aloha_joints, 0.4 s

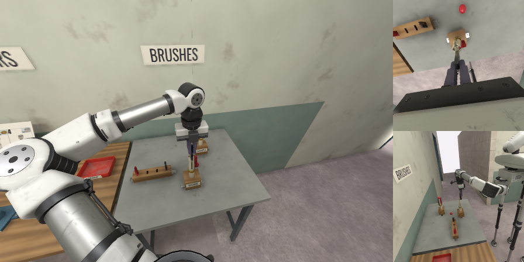R joints -50 109 72 117 65 97 -71, 626 -89 262, 0 1 -100, -1 -100 -1, 8. Torso joints 622. Base. Camera 255 -20 629, 79 -19 -59, -23 -97 0
[-0.869, 1.895, 1.253, 2.038, 1.137, 1.700, -1.235, 0.07, 0.622, 0.000, 0.000, 0.000]

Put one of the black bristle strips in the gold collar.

[-0.872, 1.866, 1.302, 2.075, 1.183, 1.661, -1.246, 0.06, 0.622, 0.000, 0.000, 0.000]
